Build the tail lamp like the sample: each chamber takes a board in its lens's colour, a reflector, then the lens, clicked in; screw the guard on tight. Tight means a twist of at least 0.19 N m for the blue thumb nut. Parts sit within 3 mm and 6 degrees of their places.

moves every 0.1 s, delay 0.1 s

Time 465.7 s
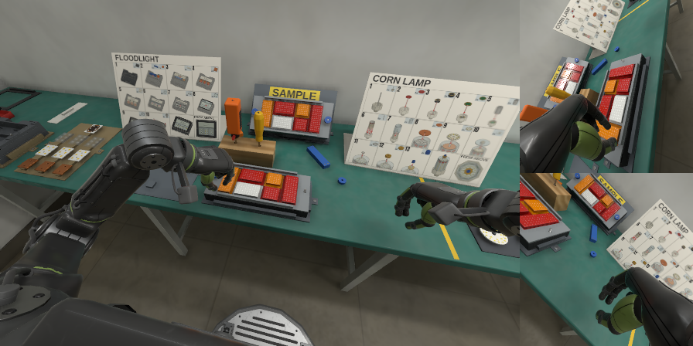C548 R586605307500600500498500600015t515532624i523562625m506563626r490540566l478539559e636559224 L476602332490598515418501443006t515469625i515439625m506457574r490459566l479461560e403599293 E512548

R499500499
Lt500503501i500494502m500500504
Lt500516502i500486502m500499517
Lt500529501i502470501m499481539
Lt501534499i507465498m498449545
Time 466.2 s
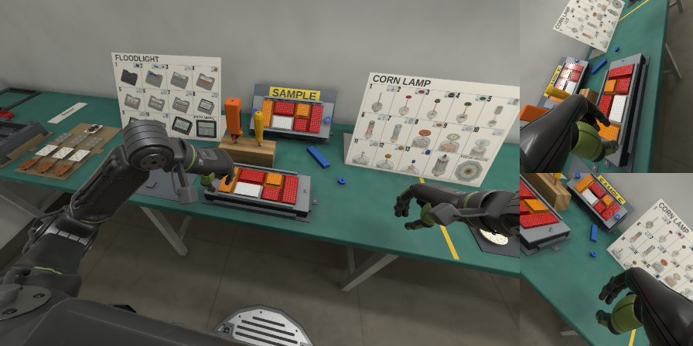C548 R586605307500600500498500600015t515532624i523562625m506563626r490540566l478539559e636559224 L476602332490598515418500443021t515478626i516428627m506457587r490459566l479461560e403599292 E512548

Lt501525498i506476498m501442530
Lt500516497i506489498
Li503494499m502481500
hold
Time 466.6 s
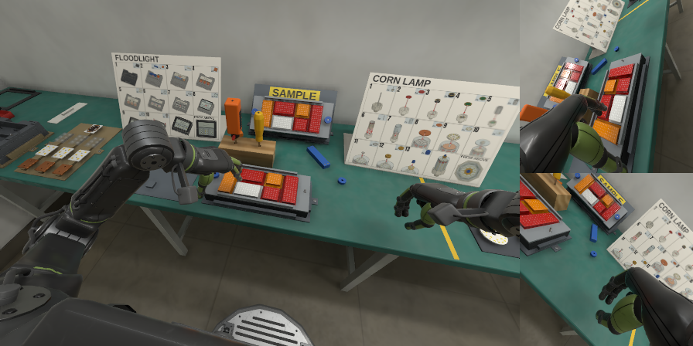C548 R586605307500600500498500600015t515532624i523562625m506563626r490540566l478539559e636559224 L476602332490598515418500443096t515510624i523398625m506398626r490459566l479461560e403599292 E512548

R499499501t500495500i500505500m500504500 L499500500500499500500t500496501i500503501m500505500
R497500510t500483500i500517500m500516500 L497502506499494499500t500485501i500513501m500511500
R494502522t500480500i500520500m500519500 L495505513498487498500t500485501m500511500
R491503535500499500500 L494506517497484497500t500489500i500508499m500511500
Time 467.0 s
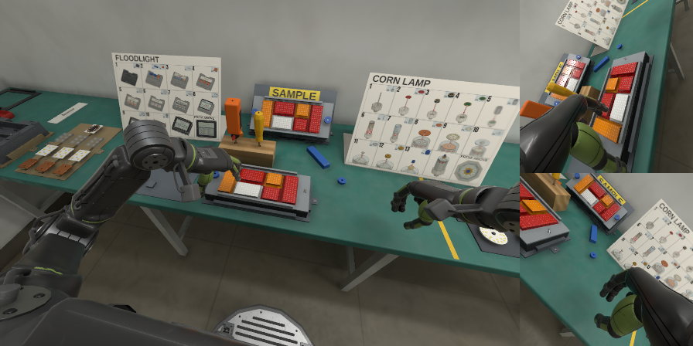C548 R586606311500600500498500600036t515521625i524573625m506573626r490540566l478539559e636560227 L475603334490599513421501438082t515501625i523405627m506403626r490459566l479461560e403600293 E512548

R489504545 L494506518497483497500t500490500i500508499m500512500
R488505549500499500500e488513549 L493506518497483497500t500488500i500510500m500512500
R488505550 L493506517497483497500t500488500i500512500m500512500
R488505550501499500500 L493506516498483497500t500490500i500512500m500512500
